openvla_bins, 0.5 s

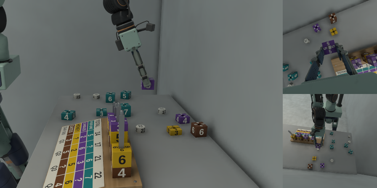R 14 -54 931, 34 89 29, 8 28 -96, 43. Base. Camera 1197, 4 -96 -27

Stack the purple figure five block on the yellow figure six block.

111 133 32 129 123 127 59 128 128 128
